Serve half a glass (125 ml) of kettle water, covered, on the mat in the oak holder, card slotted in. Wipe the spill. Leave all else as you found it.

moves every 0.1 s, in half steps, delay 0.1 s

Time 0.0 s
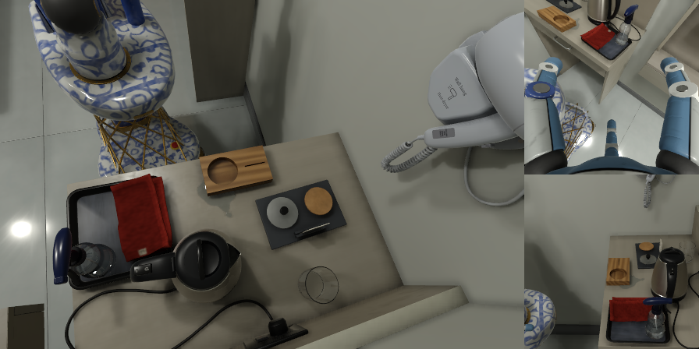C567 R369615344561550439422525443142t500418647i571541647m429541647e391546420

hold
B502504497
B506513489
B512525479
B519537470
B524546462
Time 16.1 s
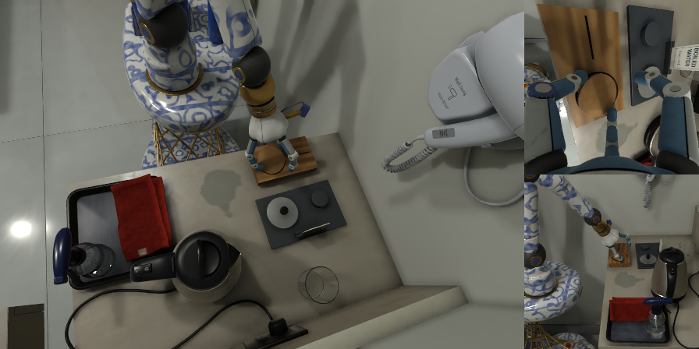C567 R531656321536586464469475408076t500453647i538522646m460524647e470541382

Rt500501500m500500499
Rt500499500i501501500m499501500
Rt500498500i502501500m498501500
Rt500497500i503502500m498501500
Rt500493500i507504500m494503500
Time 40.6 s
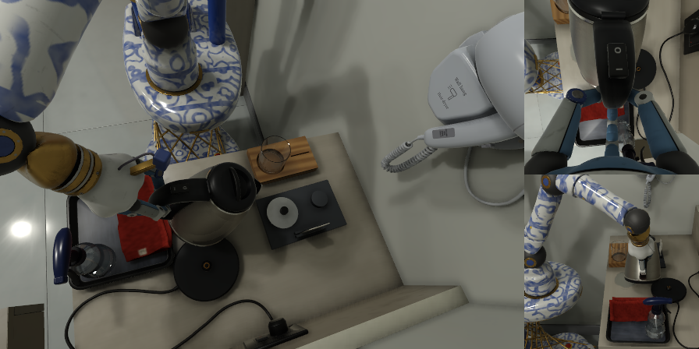C567 R474620283544590503475516405017t500494645i502505644m468520644e469549355

R521464590495504525500
R521464592495504525500i473479472
R521464592497504523500
R522468588497502523500t500526481
R523476578497502523500i474479472
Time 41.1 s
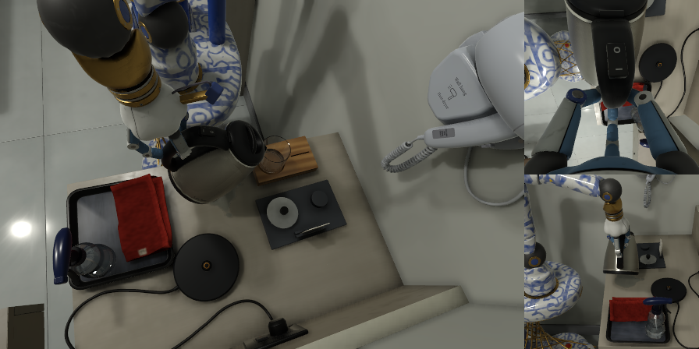C567 R480613309516599496469502405015t500494645i501505644m469520645e453541390

R521490550497502519500i474478472
R521500521498502516500
R523496507498500516500
R527486504496500517500
R525480507496500517500m529478485
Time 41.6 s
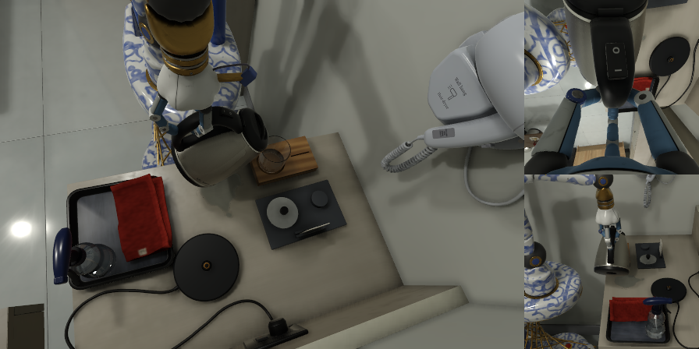C567 R485612316496600492469492405015t500494645i501504644m470520645e452541393

R525482507498500514500i475478473
R521484505500500512500
R515484506499500510500
R508488503
R504490501i474478472
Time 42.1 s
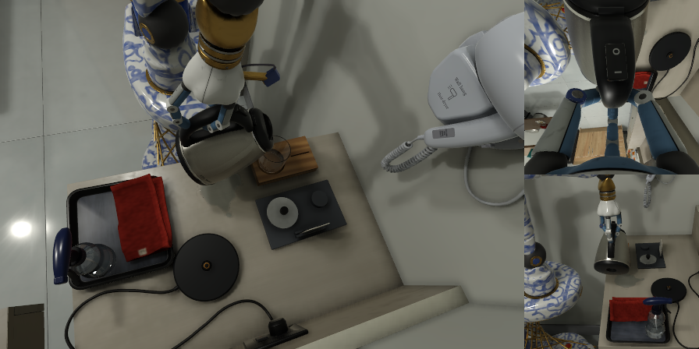C567 R490610317483598491470486406014t500494645i502504644m471520645e456540391

R500492502500500498500i474477472
Rm528478485
hold
hold
Ri473477471
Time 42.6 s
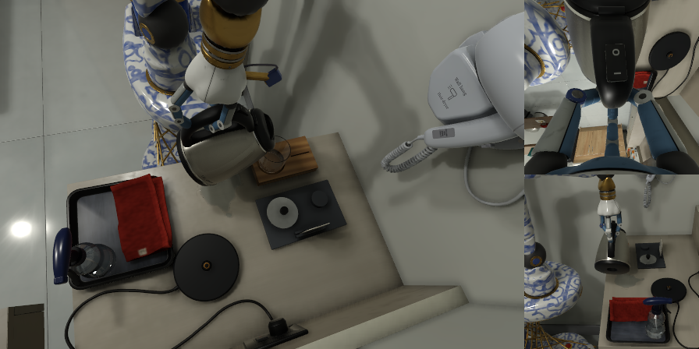C567 R490610317483598491470486406015t500494645i503504645m471519645e456540391

hold
R500494500
hold
R498494500
hold
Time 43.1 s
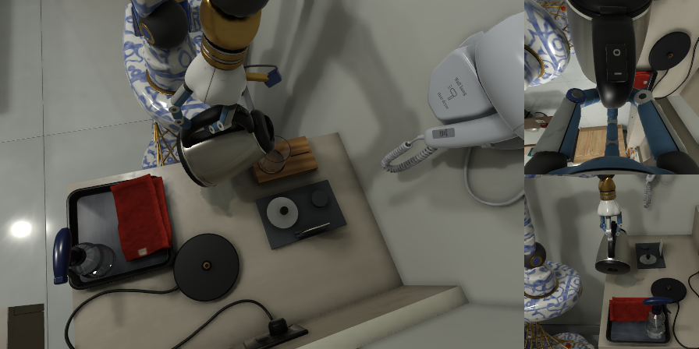C567 R490610317483598491470486406015t500494645i503504645m470519645e457540390

hold
hold
Rt500527480m527479485
R500492502i474476471m527479486
hold
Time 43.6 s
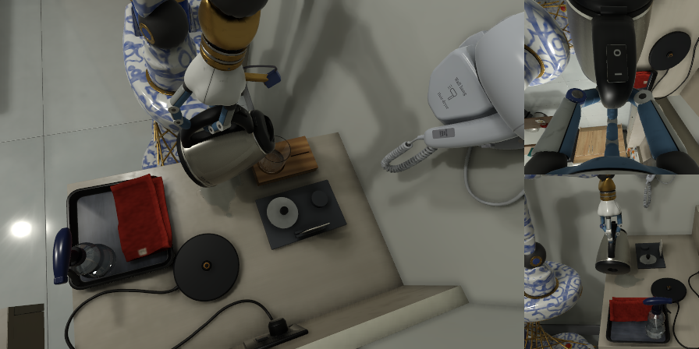C567 R490611317483598491470486406014t500494645i503503645m470519645e457540390

hold
Rt501527480
Rt501527480m527480486
Rt501527480
Rt501527480
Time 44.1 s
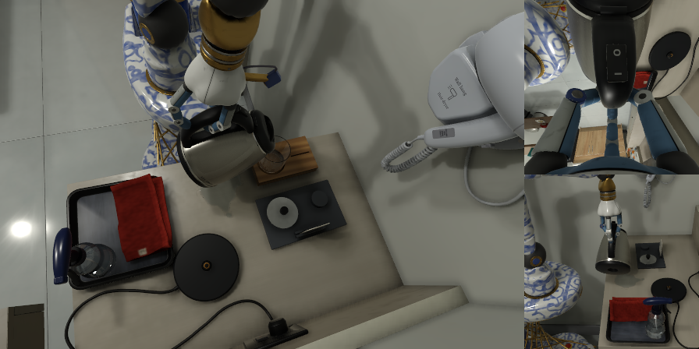C567 R490611317483598491470486406015t500494645i503503645m470519645e457540390

hold
hold
hold
Rt501528479
Rt501528479i474476470
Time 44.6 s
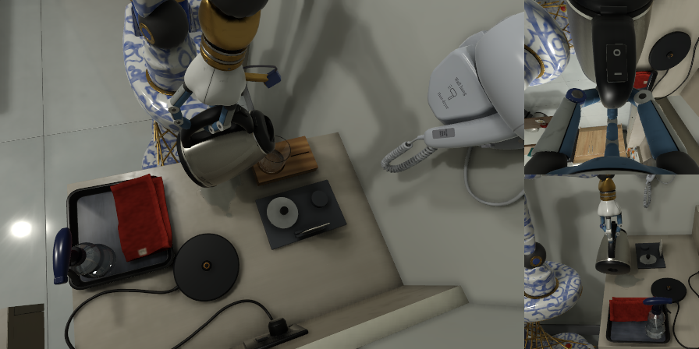C567 R490611317483598491470486406015t500494645i503503645m470519645e457540390

Rt501528479
Rt501528479m526480486
Rt501528479
Rt501528479m526480487
Rt501528479
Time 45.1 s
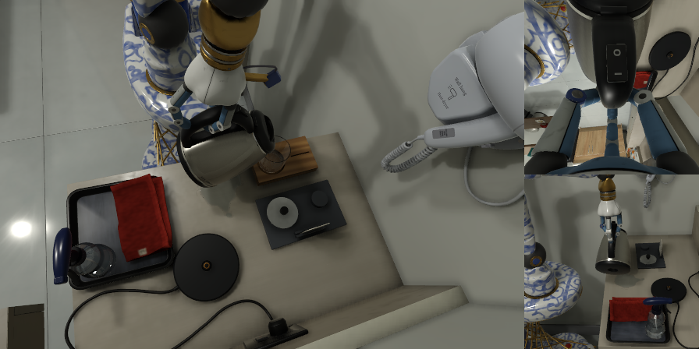C567 R490611317483598491470486406015t500494645i503503645m470519645e457540390

Rt501528479
Rt501528479i474475470
Rt501528479
Rt501528479m525480487
R504490501500500500500t501528479
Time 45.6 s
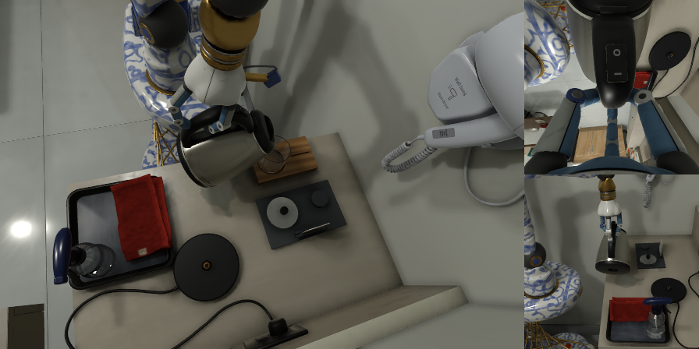C567 R490611317483598491470486406014t500494645i503503645m470519645e457540390

R511488505497500506500t501528479
R515486506494502513500t501528479
R517486506494502517500t501528479
R517488504494502517500t501528479
R515488504496502515500t501528479m525481488
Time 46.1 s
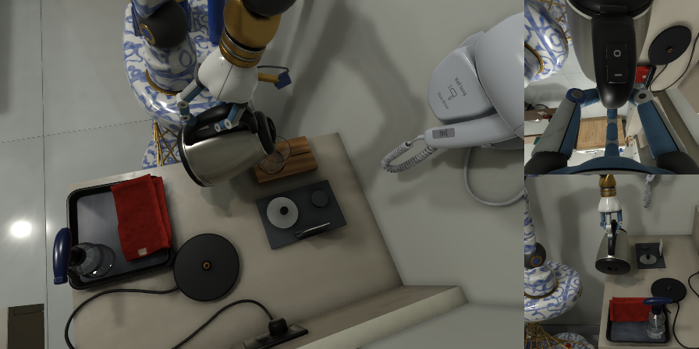C567 R493609317470595487472478407014t500494645i503503645m470518645e461540388

R509490505497500508500t501528479
R505490503t501528479m524481488
Rt501528479
R500492502500500500500t501528479
Rt501528479m524482488
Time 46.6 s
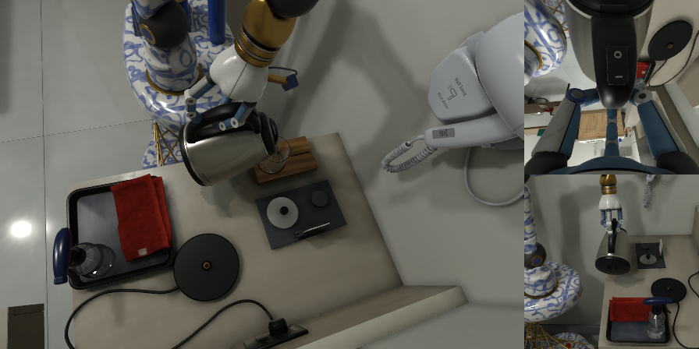C567 R494608317466593486473476407014t500494645i503503645m471518645e462540387

Rt502528479
Rt502528478i474475469
Rt502528478
Rt502529478i474474469
Rt502529478
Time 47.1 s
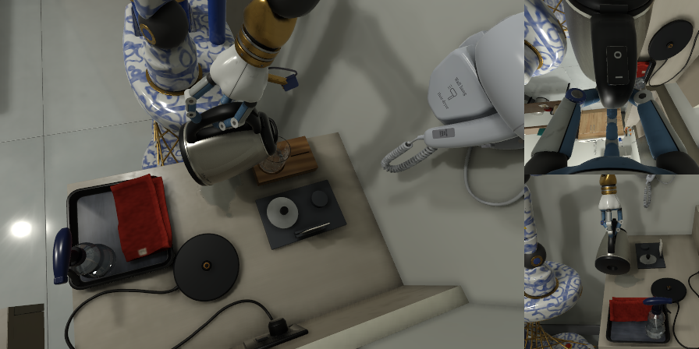C567 R494608318465593485473475407014t500494645i503503645m471518645e462540387

Rt502529478m523483488
Rt502529478
Rt502529478
Rt502529479
Rt502529479
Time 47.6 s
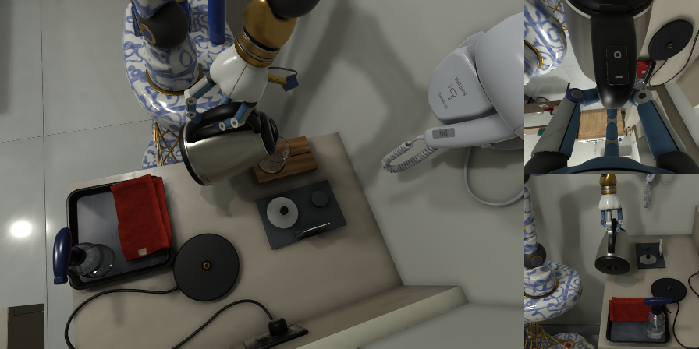C567 R494608318465593485473475407014t500494645i503503645m471518645e462540387

Rt502529479m523483489
Rt502529478
Rt502529478m522483489
Rt502529478
Rt502529478
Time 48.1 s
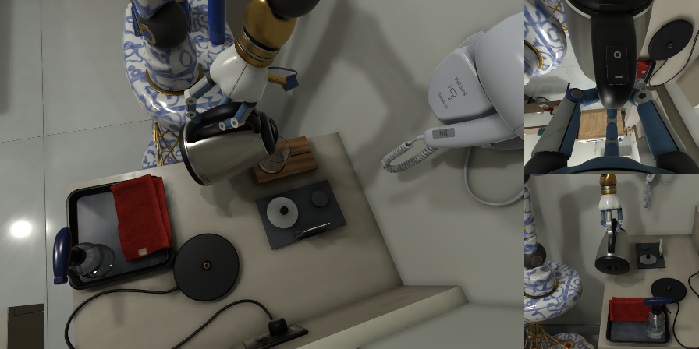C567 R494608318465593485473475407014t500494645i503503645m471518645e462540387

Rt502529478
Rt502529478
Rt502529478i474474468
Rt502529478
Rt502529478
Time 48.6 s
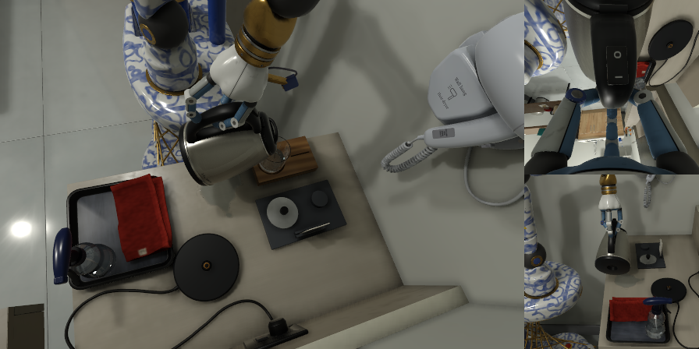C567 R494608318466593485473475407014t500494645i503503645m471518645e462540387

Rt502529478
Rt502529478
Rt502529478i474473468m521484490
Rt502529478
Rt502529478
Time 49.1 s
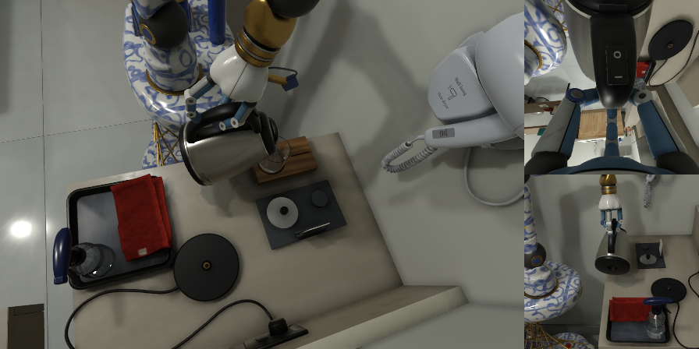C567 R494608318465593485473475407014t500494645i503503645m471518645e462540387

R502492502498500502500t502529478
R504490501499500504500t502529478
R506488501499500504500t502529478
R506488501496500503500t502529478
R504490501498500502500t503529478
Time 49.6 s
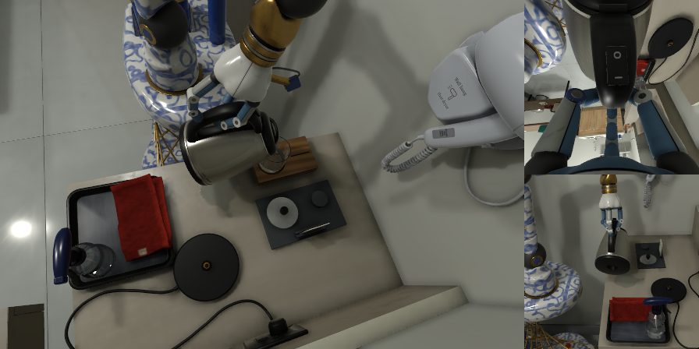C567 R495608317463591484474473407014t500494645i503502645m471517645e463541387

Rt503529477m520485490
Rt503529477
Rt503529477i473473467
Rt503529478
Rt503529478m519486491
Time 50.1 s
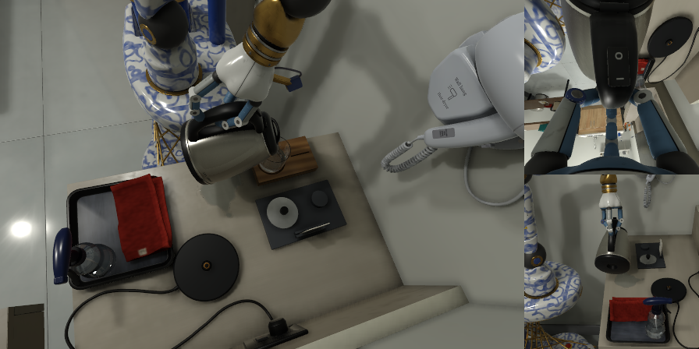C567 R495608317462591484474473407013t500494645i504502645m471516645e464541386

Rt503530478
Rt503530478
Rt503530478m519487491
Rt503530477
Rt503530477
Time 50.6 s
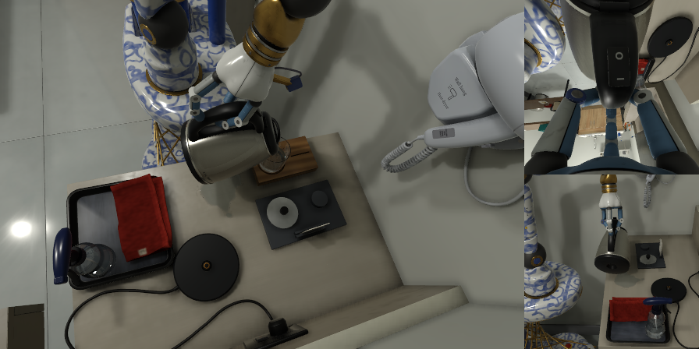C567 R495608317462591484474473407013t500493645i504502645m471516645e464541386

Rt503530477
Rt503530477i473473466
Rt503530477
Rt503530477
Rt503530477
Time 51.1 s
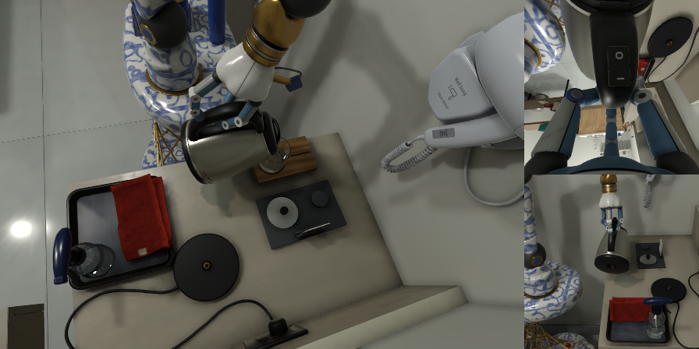C567 R495608317462591484474473407013t500493645i504502645m471516645e464541386

Rt503530477
Rt503530477m518488492
Rt503530477i472473466
Rt503530477
Rt503530477
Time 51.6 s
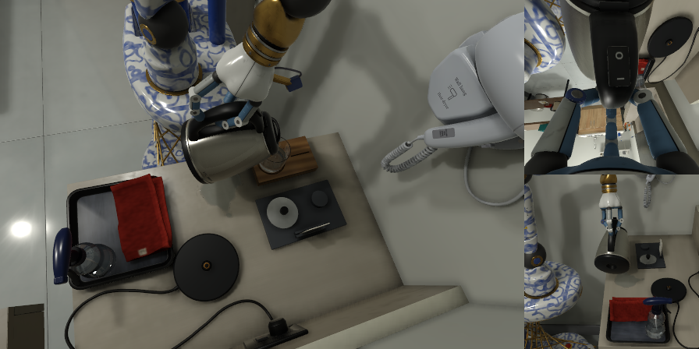C567 R495608317462591484474473407013t500493645i504502645m471516645e464541386

Rt504530477
Rt504530477
Rt504530477
Rt504530477i472473465
Rt504530477
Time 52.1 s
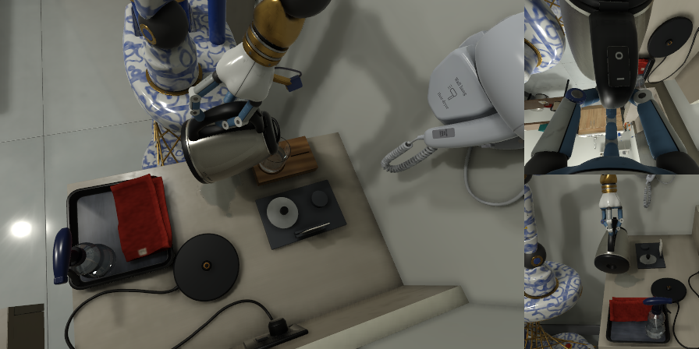C567 R495608317462591484474473407013t500493645i504502645m471516645e464541386

Rt504530477
Rt504530477m518489492
Rt504530477
Rt504530477
Rt504530477
